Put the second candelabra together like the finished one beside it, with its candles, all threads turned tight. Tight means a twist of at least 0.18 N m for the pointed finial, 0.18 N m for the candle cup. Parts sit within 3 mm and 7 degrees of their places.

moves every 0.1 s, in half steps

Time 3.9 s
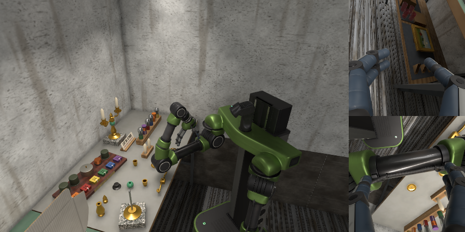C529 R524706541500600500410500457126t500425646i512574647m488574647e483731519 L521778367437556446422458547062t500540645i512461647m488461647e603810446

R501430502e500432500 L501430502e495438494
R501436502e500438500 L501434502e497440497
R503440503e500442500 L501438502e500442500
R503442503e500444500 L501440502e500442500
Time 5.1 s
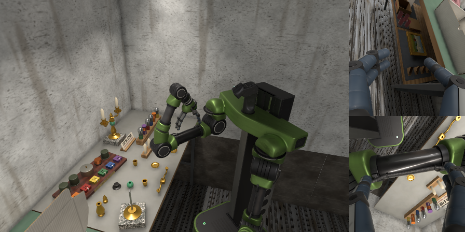C529 R524678540500600500410500457126t500425646i512574647m488574647e483703519 L521750367437556446422458547062t500540645i512461647m488461647e603782446

R503440503e500442500 L501438502e499440498
R501440502e500442500 L501438502e499440498
R501440502e500442500 L501438502e500440500
R501438502e500440500 L501436502e499440498
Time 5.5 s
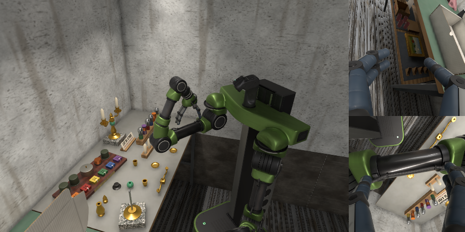C529 R524669540500600500410500457126t500425646i512574647m488574647e483694519 L521741367437556446422458547062t500540645i512461647m488461647e603773446

R501440502e500442500 L501438502e500440500
R503440503e500444500 L501440502e500440500
R503438503e500442500 L501438502e500440500
R503440503e500442500 L501440502e500440500
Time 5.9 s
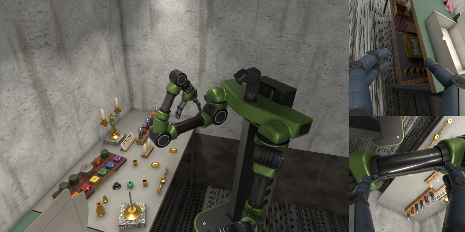C529 R524660540500600500410500457126t500425646i512574647m488574647e483685519 L521732367437556446422458547062t500540645i512461647m488461647e603764446

R501438502e500442500 L501438502e499440498
R501442502e500444500 L501440502e500440500
R501440502e500444500 L501438502e500440500
R501440502e500442500 L501438502e500440500
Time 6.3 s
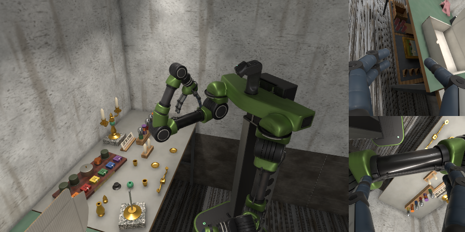C529 R524651540500600500410500457126t500425646i512574647m488574647e483676519 L521723367437556446422458547062t500540645i512461647m488461647e603755446

R503438503e500442500 L501438502e499440498
R503440503e500442500 L501438502e499440498
R503440503e500444500 L501438502e500440500
R501440502e500442500 L501438502e500440500
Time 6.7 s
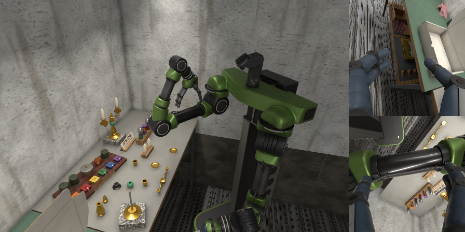C529 R524642540500600500410500457126t500425646i512574647m488574647e483666519 L521714367437556446422458547062t500540645i512461647m488461647e603746446

R501440502e500442500 L501438502e500440500
R501440502e500444500 L501440502e500440500
R503440503e500442500 L501438502e500440500
R503438503e500442500 L501438502e500440500
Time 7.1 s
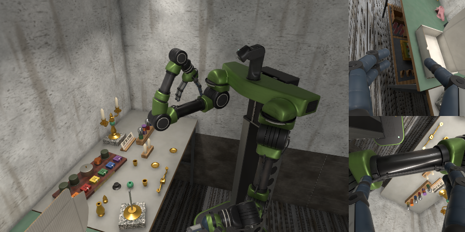C529 R524632540500600500410500457126t500425646i512574647m488574647e483657519 L521704367437556446422458547062t500540645i512461647m488461647e603736446

R503440503e500442500 L503438503e500440500
R503442503e500444500 L503440503e500440500
R501446502e501450502 L503446503e501442504
R501452502e501456502 L501452502e504442507
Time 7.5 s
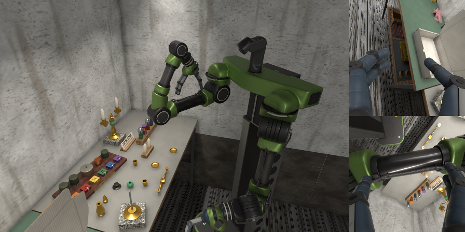C529 R524624540500600500410500457126t500425646i512574647m488574647e483648519 L521695367437556446422458547062t500540645i512461647m488461647e603727446

R501460502e501464502 L501460502e502452506
R503470503 L501468502e501464504
R503480503 L501478502e500478500
hold
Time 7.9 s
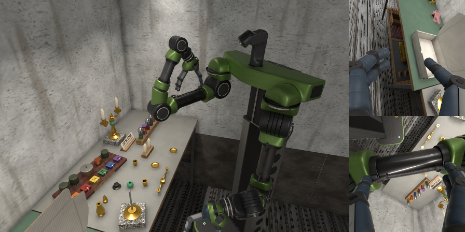C529 R524619540500600500410500457126t500425646i512574647m488574647e484643519 L521690367437556446422458547062t500540645i512461647m488461647e603721447

hold
hold
hold
B500499499
B500495492
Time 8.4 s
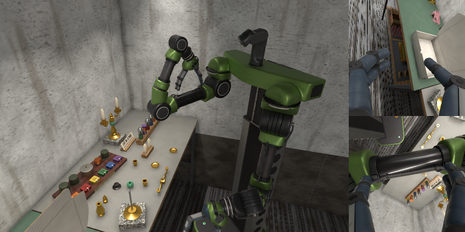C529 R524618540500600500410500457126t500425646i512574647m488574647e483643520 L521690367437556446422458547062t500540645i512461647m488461647e603720447

B501488481
B501481467
B502473456
B502467445
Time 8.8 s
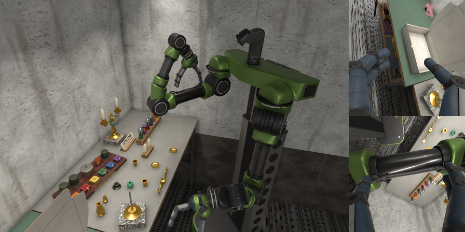C529 R523618553500600500406500465126t500425646i512574647m488574647e480643537 L505690380433556452427458554062t500540645i512461647m488461647e594720454

B502461437
B501457429
B501454424
B501453420
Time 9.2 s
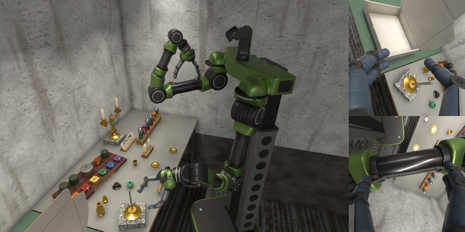C529 R523618586500600500401500484126t500425646i512574647m488574647e478643577 L471690420425556466439458567062t500540645i512461647m488461647e573720474

B500452419
B500452420
B501453423
B502457428
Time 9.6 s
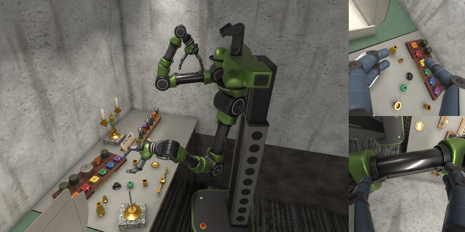C529 R532618622500600500400500507126t500425646i512574647m488574647e486643623 L443690472419556484456458579062t500540645i512461647m488461647e554720501

B501461434
B501466443
B501472453
B501479465
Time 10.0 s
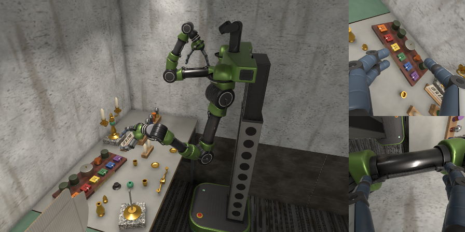C529 R544618647500600500403500524126t500425646i512574647m488574647e498643656 L431689515417556498470459586062t500540645i512461647m488461647e545720524

B501487477
hold
hold
hold
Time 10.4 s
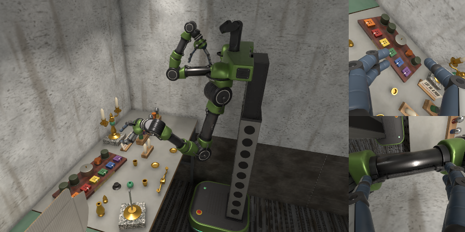C529 R547618652500600500404500528126t500425646i512574647m488574647e502643663 L429690524417556501473459587062t500540645i512461647m488461647e543720529

hold
hold
hold
hold
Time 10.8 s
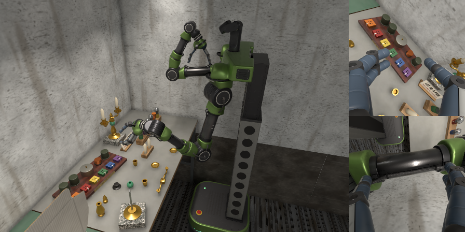C529 R547618651500600500404500528126t500425646i512574647m488574647e502643663 L429690524417556501473458587062t500540645i512461647m488461647e543720529

hold
hold
L496512483497492497500
L488528466495484494500
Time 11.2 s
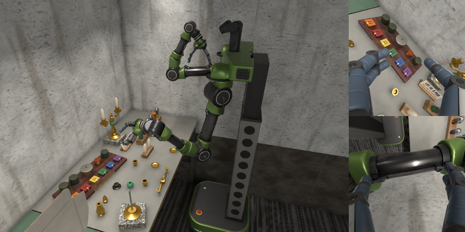C529 R547618651500600500404500528126t500425646i512574647m488574647e502643663 L429690523417556501473459587062t500540645i512461647m488461647e543720529

L480546447491472492500
L472560432488464489500
L469566422484458487500
L467570416486456486500
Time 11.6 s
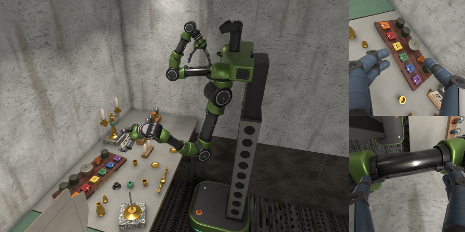C529 R547618651500600500404500528126t500425646i512574647m488574647e502643663 L425698514422560485457465583062t500540645i512461647m488461647e544721529

L466572414486456486500
L466572411484456487500
L466572414483456486500
L466572414483456486500
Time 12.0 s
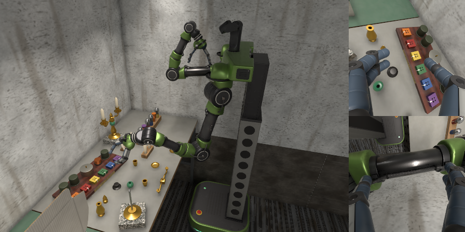C529 R547618651500600500404500528126t500425646i512574647m488574647e502643663 L419710500433564463436475573062t500540645i512461647m488461647e541720529

L466572414484456484500
L464572413486456486500
L464574413486456486500
L463572414484456487500
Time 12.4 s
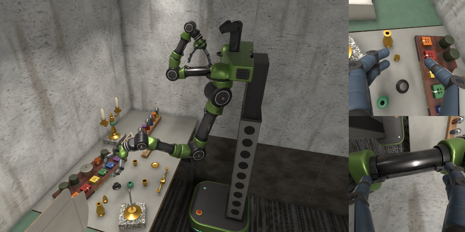C529 R547618651500600500404500528126t500425646i512574647m488574647e502643663 L414721486449565444419486558062t500540645i512461647m488461647e535718528

L464572416484456487500
L465570417484458487500
L470560429487464487500
L477548444490470490500
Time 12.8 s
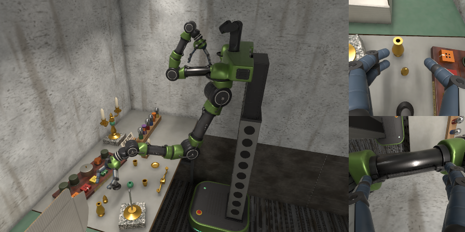C529 R546618651500600500404500528126t500425646i512574647m488574647e502643663 L409733473468563429408497539062t500540645i512461647m488461647e525715526

L486528465
L495514481496490498500
L499504493
hold
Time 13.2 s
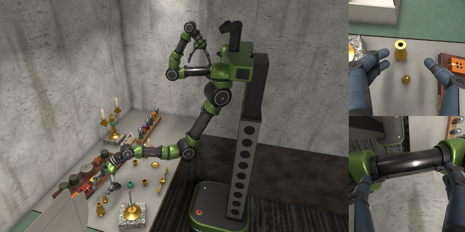C529 R546618651500600500404500528126t500425646i512574647m488574647e502643663 L407737468475562425405500531062t500540645i512461647m488461647e521712525

hold
hold
L511508485
L518518472
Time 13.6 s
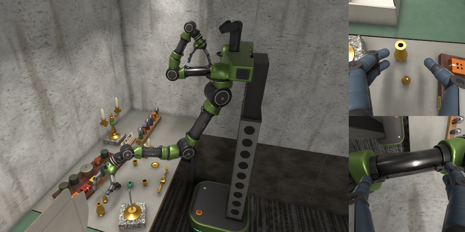C529 R546618651500600500404500528126t500425646i512574647m488574647e502643663 L407737467475562425405500531062t500540645i512461647m488461647e521712525

L518538459
L510554456
L499568454
L493572457
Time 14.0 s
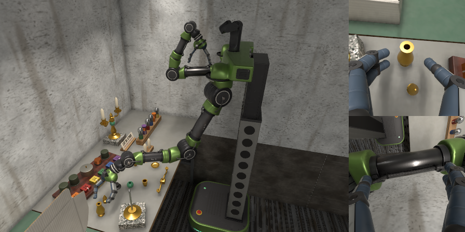C529 R547618651500600500404500528126t500425646i512574647m488574647e502643663 L408746460475562425405500531062t500540645i512461647m488461647e522713523

L491564464
L493554469
L497544477500500500500
L498532481
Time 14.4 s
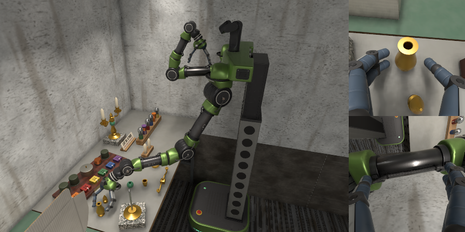C529 R546618651500600500404500528126t500425646i512574647m488574647e502643663 L407754455476562425405500531062t500540645i512461647m488461647e519711520

L498520488
L501510494
hold
hold
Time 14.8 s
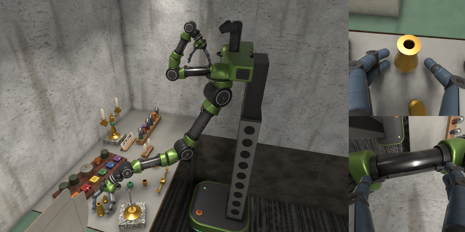C529 R546618651500600500404500528126t500425646i512574647m488574647e502643663 L406757454476562425405500531062t500540645i512461647m488461647e518710519

hold
Lt500496500i500504500m500504500
Lt500488500i500512500m500512500
Lt500488500i500512500m500512500
Lt500488500i500512500m500512500
Lt500496499i500504499m500504499
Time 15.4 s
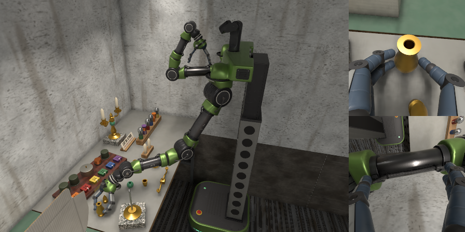C529 R546618651500600500404500528126t500425646i512574647m488574647e502643663 L406757454476562425405500531039t500529646i512473647m488472647e518710519

Lt500490497i500508498m500509498
Lt500482493i500513495m500515495
Lt500478492i500516495m500519494
L503494500
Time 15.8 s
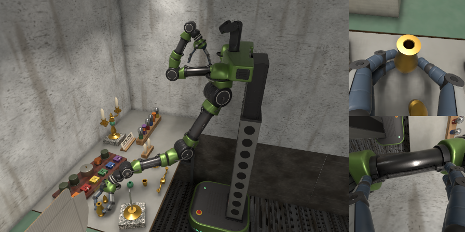C529 R546618651500600500404500528126t500425646i512574647m488574647e502643663 L406757454476562425405500531035t500526644i512475646m488473646e518710519

L503474500t500479493i500517495m500520494
L506450495500504500500
L513418484500510500500t500477492i500518495m500521494
L526394471500518500500t500476491i500519494m500522493
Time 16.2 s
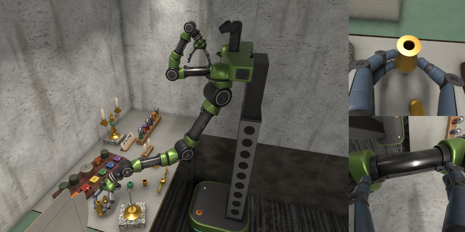C529 R546618651500600500404500528126t500425646i512574647m488574647e502643663 L407752453475562426405500532034t500526644i512476646m488474646e519711519

L534372462500526500500
L540360454498530501500
L540354451498534501500
L543354452498534501500
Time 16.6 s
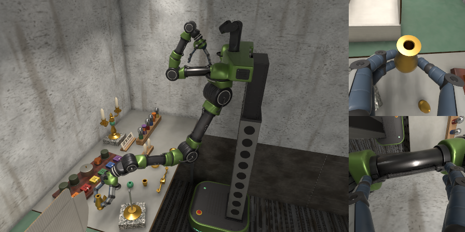C529 R547618651500600500404500528126t500425646i512574647m488574647e502643663 L412733447465562430411500545034t500526644i512476646m488474646e524712516

L549354452498536501500
L557356456498536501500
L576366466500540500500
L594378479500542500500
